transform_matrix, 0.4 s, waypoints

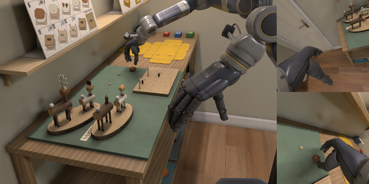R 582 -429 72, 2 -3 -100, 63 -78 4, 41, tips 15 19 124, 24 75 125, 6 74 125, -10 40 66, -21 39 60. L 374 380 234, 0 0 -100, -99 -17 0, 96, tips 15 12 123, 21 -106 124, 4 -106 125, -13 -107 122, -28 -104 102. Base. Camera 475 897 565, 5 -89 -45, -100 -4 -3
right matrix: 0.776 0.630 0.025 0.582 0.630 -0.776 -0.029 -0.429 0.001 0.038 -0.999 0.072; gripper: 0.041; thumb: 0.015 0.019 0.124; index: 0.024 0.075 0.125; middle: 0.006 0.074 0.125; ring: -0.010 0.040 0.066; little: -0.021 0.039 0.060
left matrix: 0.168 -0.986 -0.002 0.374 -0.986 -0.168 -0.003 0.380 0.003 0.002 -1.000 0.234; gripper: 0.096; thumb: 0.015 0.012 0.123; index: 0.021 -0.106 0.124; middle: 0.004 -0.106 0.125; ring: -0.013 -0.107 0.122; little: -0.028 -0.104 0.102
base: 0.000 0.000 0.000

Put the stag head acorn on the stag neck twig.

right matrix: 0.831 0.556 0.017 0.582 0.557 -0.830 -0.030 -0.429 -0.003 0.034 -0.999 0.030; middle: 0.006 0.075 0.125
